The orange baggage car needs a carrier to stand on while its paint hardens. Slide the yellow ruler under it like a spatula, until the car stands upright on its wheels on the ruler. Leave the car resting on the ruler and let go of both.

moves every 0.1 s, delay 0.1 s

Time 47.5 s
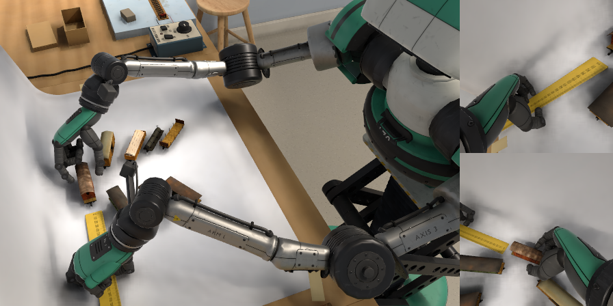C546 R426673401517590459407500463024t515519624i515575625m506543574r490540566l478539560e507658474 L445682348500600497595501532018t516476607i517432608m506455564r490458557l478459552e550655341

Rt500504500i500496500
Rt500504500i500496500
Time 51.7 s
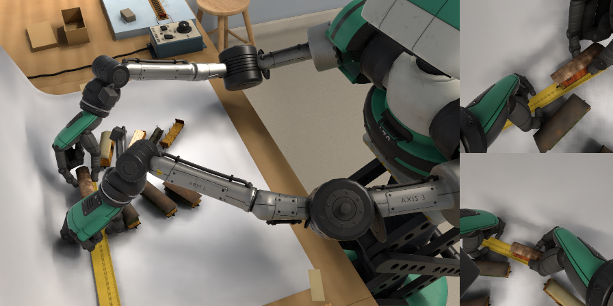C546 R427672397516590459407500463010t515529624i515565625m507544566r490542559l478541554e507658472 L437682369501600497595501532018t516476607i517432607m506455564r490458557l478459552e543643356

Rt500499500i500501500 Lt500501500i500499500
Ri500501500
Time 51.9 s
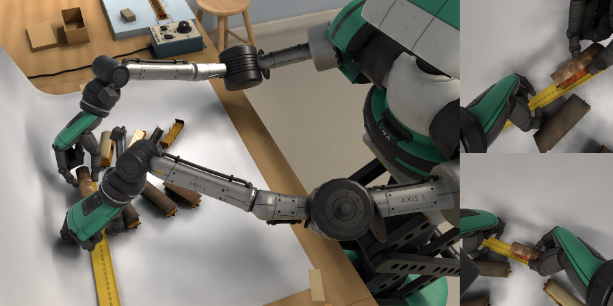C546 R427672397516590459407500463010t515529625i515566625m507544566r490542559l478541554e507658472 L437682369501600497595501532018t516476607i517432607m506455564r490458557l478459552e543643356

Rt500498500i500502500 Lt500502500i500498500
Rt500498500i500502500 Lt500503500i500497500
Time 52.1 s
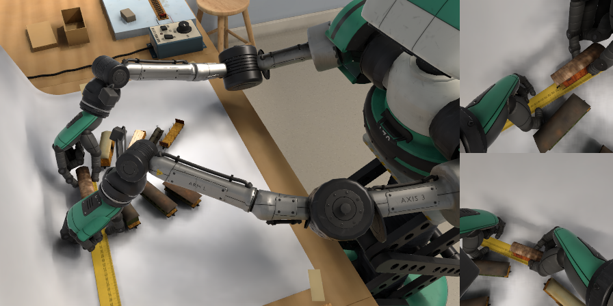C546 R427672397516590459407500463012t515528625i515567626m507544566r490542559l478541554e507658472 L437682369501600497595501532018t516477607i517432607m506455564r490458557l478459552e543643356

Rt500496500i500504500 Lt499505500i499494500
Rt500490500i500509500m500500504r500499503l500500502 Lt499503500i499493501
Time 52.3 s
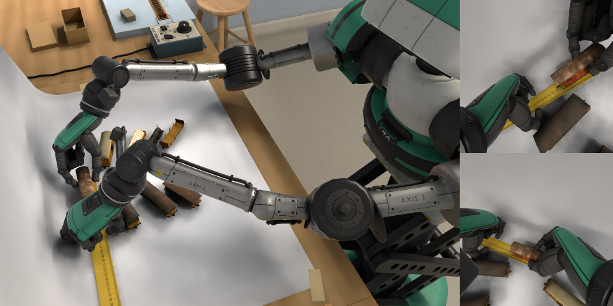C546 R427672397516590459407500463014t515527625i515568626m507544566r490542559l478541554e507658472 L438682369501600497595500532020t516479607i517432607m506455564r490458557l478459552e543643356

Rt500489500i500509500m500500505r500498503 Li499493501
Rm500500506r500498504l501498503 L499501500
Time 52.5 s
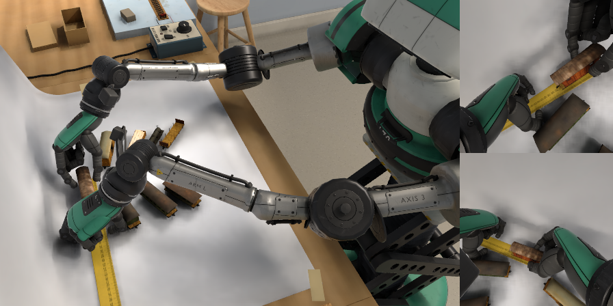C546 R427672397516590459407500463019t515523625i515572626m507544567r490542560l478541554e507658472 L438682370501600497595500532024t515482607i517429606m506455564r490458557l478459552e543643356

Rr500499503l501498503 Li499495501
Rl501499503 L499501499i499495501
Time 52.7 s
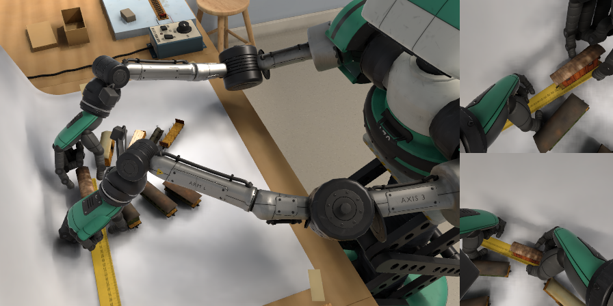C546 R427672397516590459407500463029t515517625i515577626m507544571r490540563l478540556e507658472 L438682370501600497595501532025t515482607i517428607m506455564r490458557l478459552e543643356

Rm499500501r500500502l500500502
Li499495501
Rm500500501r500501501l500500501
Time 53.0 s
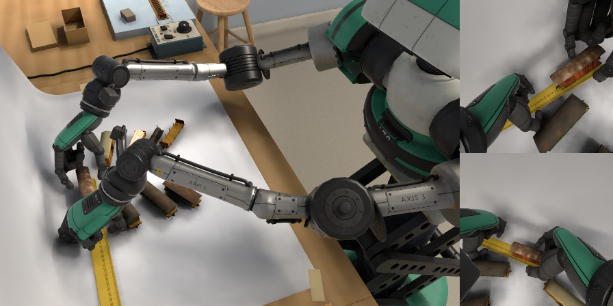C546 R427672397516590459407500463030t515515625i515578626m506544573r490540565l479539559e507658472 L437682370500600497595501532025t515482607i517427607m506455564r490458557l478459552e543643356

R499498501 L500497499i499495502
R499494502 L500491499e498490499
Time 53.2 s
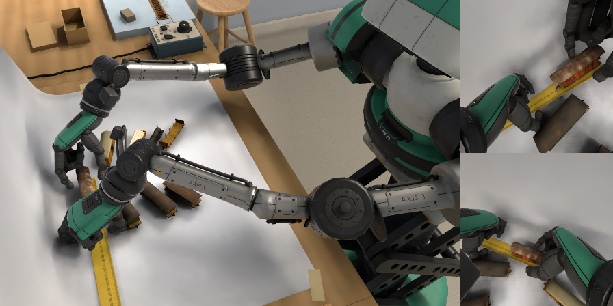C546 R427672397516590459407500463031t515515625i515578626m506543574r490540566l478539559e507658472 L438682370500600496595501532026t515482607i517426607m506455564r490458557l478459552e543643356

R498489503 L499482499e498483499
R499485504 L500473500i500501500m500501503r500500502l500501502e499480500
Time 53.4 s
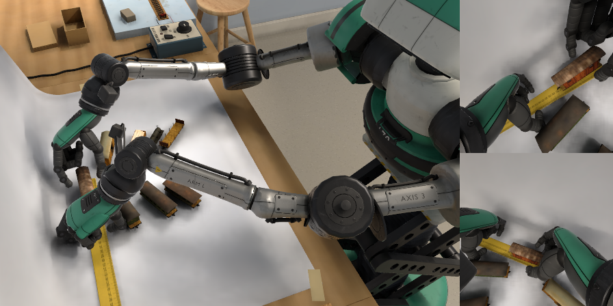C546 R427671397516590459407500463031t515515625i515578626m506544574r490540566l478539560e506658472 L437680370501600496595500532028t515482607i516422609m506455564r490458557l478459552e543641356

R499482506 L503467499t501500499i501503499m500501506r500501504e501480496
R499478507 L505461497500500502500t501499499m500501507r500501503l501503503e502479487
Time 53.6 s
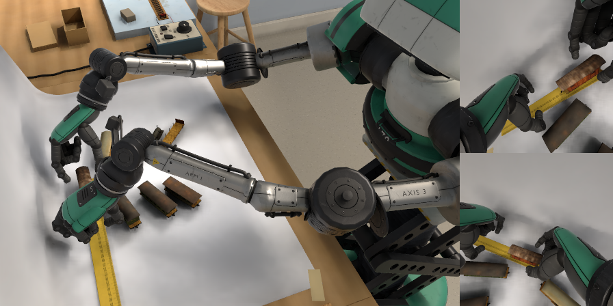C546 R426667398516590459407500463031t515515625i515578626m506544574r490540566l478539560e506656472 L437674370501600497595500532027t515482607i516423609m506456566r490458558l478459553e542637356

R500477510 L508462492499500507500m500500506r500500502l501502503e507488468
R502475513 L513466488498500512500m500500504r500500502l501501503e513498452
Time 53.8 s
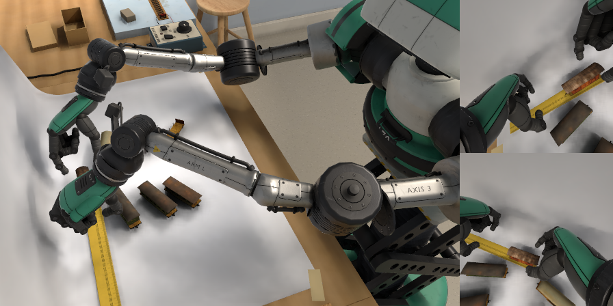C546 R426663400516590459407500463031t515515625i515578626m506544574r490540566l478539560e505654472 L438666369499600496595503532026t516481606i517425608m506457571r490459561l479461555e543633353

R504476516 L517471486497500514500l500500502
R506477518 L517476486497500514500r500500502l500500502
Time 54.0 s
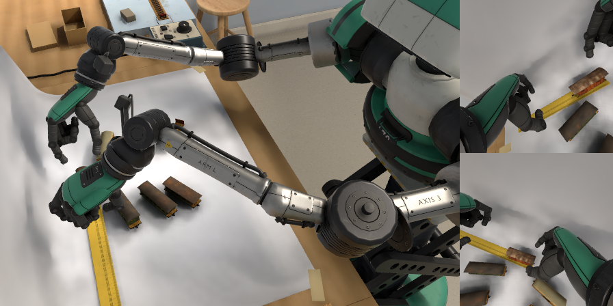C546 R426658403516590459407500463031t515515625i515578626m506544574r490540566l478539560e505652474 L441659366489599494594512532025t516481606i517425608m506457573r490459562l479461557e545632344

R505482515 L513483490498500510500m500500501r500500502l500500502
Lr500500502
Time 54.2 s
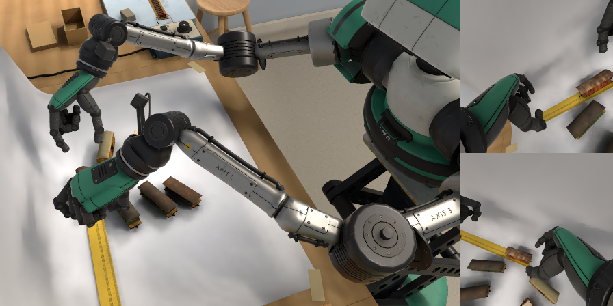C546 R428653406516590459407500463031t515515625i515578626m506544574r490540566l478539560e505651476 L444655363479597492592522531025t516481606i517425608m506457574r490459563l479461558e549633334

R500498502 L501498500500500501500r500500502l500500501
Lr500501501
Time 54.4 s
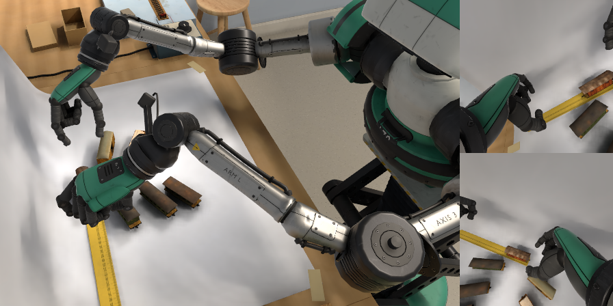C546 R428652408516590459407500463031t515515625i515578626m506544574r490540566l478539560e505650477 L444654363477597492592524531025t516481606i517425608m506457574r490459564l478461559e551634331

R500500500 Lr500501501
L501499499r500501501
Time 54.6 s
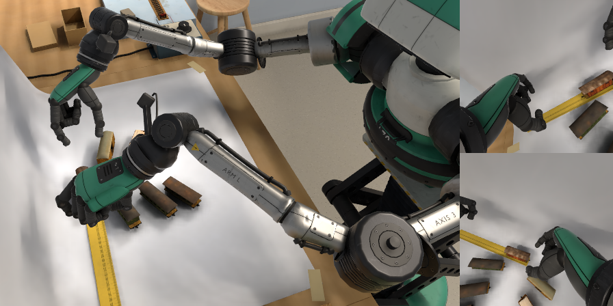C546 R428652408516590459407500463031t515515625i515578626m506544574r490540566l478539560e505650477 L444654363477597492592524531025t516481606i517425608m506457574r490459565l478461559e551634331

hold
hold
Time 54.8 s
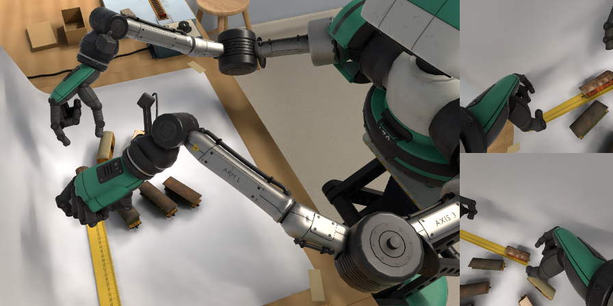C546 R428652408516590459407500463031t515515625i515578626m506544574r490540566l478539560e505650477 L444654363477597492592524531025t516481606i517425608m506457574r490460566l478461559e551634331

hold
hold
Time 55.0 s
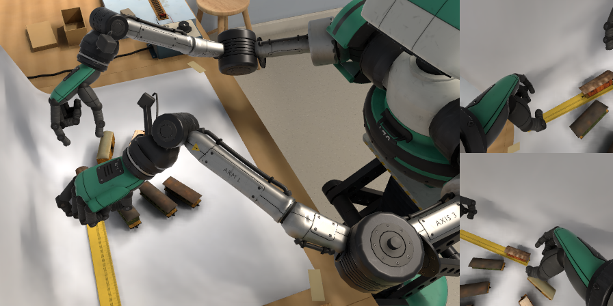C546 R428652408516590459407500463031t515515625i515578626m506544574r490540566l478539560e505650477 L444654363477597492592524531025t516481606i517425608m506457574r490460566l478461559e551634331

hold
hold
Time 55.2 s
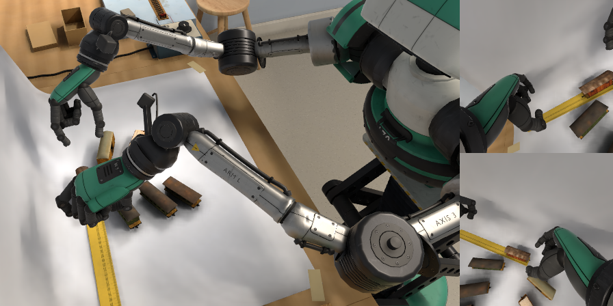C546 R428652408516590459407500463031t515515625i515578626m506544574r490540566l478539560e505650477 L444654363477597492592524531025t516481606i517425608m506457574r490460566l478461559e551634331

hold
hold
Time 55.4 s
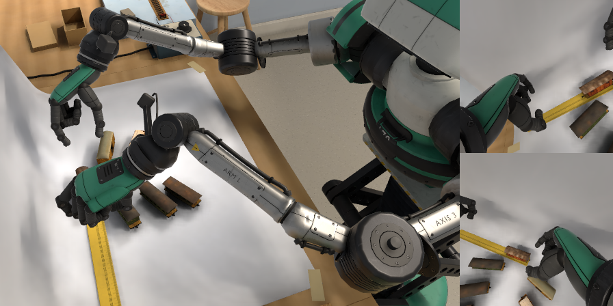C546 R428652408516590459407500463031t515515625i515578626m506544574r490540566l478539560e505650477 L444654363477597492592524531025t516481606i517425608m506457574r490460566l478461559e551634331

hold
hold
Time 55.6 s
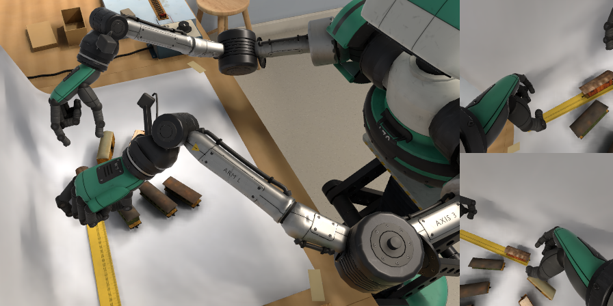C546 R428652408516590459407500463031t515515625i515578626m506544574r490540566l478539560e505650477 L444654363477597492592524531025t516481606i517425608m506457574r490460566l478461559e551634331

done
